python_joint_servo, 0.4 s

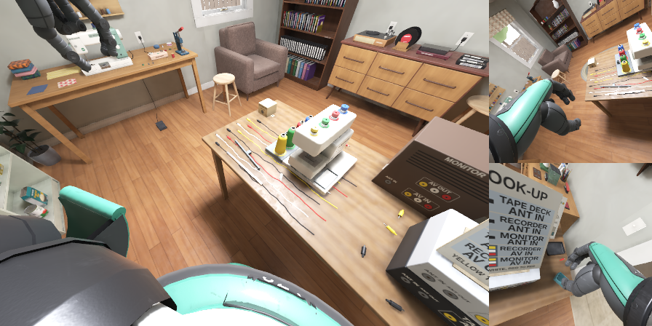R joints 106 146 -85 112 65 -74 32, 103 -703 356, 1 1 -100, 40 -92 -1, 25, tips 15 27 124, 24 67 125, 6 68 125, -10 40 66, -21 39 60. L joints 113 107 -63 127 98 -88 22, 318 398 548, 13 0 -99, -99 0 -13, 40, tips 15 -19 125, 24 -74 126, 6 -74 125, -10 -40 66, -21 -40 59. Torso joints 334. Base. Head 20 48. Camera 93 27 646, 60 23 -77, 34 -94 -2
right.servo_j([1.854, 2.544, -1.489, 1.959, 1.141, -1.291, 0.555])
right.gripper.move(0.025)
right.move_thumb(0.015, 0.027, 0.124)
right.move_index(0.024, 0.067, 0.125)
right.move_middle(0.006, 0.068, 0.125)
right.move_ring(-0.010, 0.040, 0.066)
right.move_little(-0.021, 0.039, 0.060)
left.servo_j([1.973, 1.869, -1.104, 2.221, 1.707, -1.544, 0.376])
left.gripper.move(0.040)
left.move_thumb(0.015, -0.019, 0.125)
left.move_index(0.024, -0.074, 0.126)
left.move_middle(0.006, -0.074, 0.125)
left.move_ring(-0.010, -0.040, 0.066)
left.move_little(-0.021, -0.040, 0.059)
torso.move(0.334)
base.move(0.000, 0.000, 0.000)
head.move(0.349, 0.838)

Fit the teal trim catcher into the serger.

right.servo_j([1.945, 2.558, -1.568, 1.910, 1.060, -1.269, 0.518])
right.gripper.move(0.026)
right.move_thumb(0.015, 0.026, 0.124)
right.move_ring(-0.010, 0.040, 0.067)
left.servo_j([1.975, 1.867, -1.100, 2.219, 1.709, -1.548, 0.376])
left.move_thumb(0.016, -0.019, 0.125)
left.move_index(0.024, -0.075, 0.126)
torso.move(0.333)
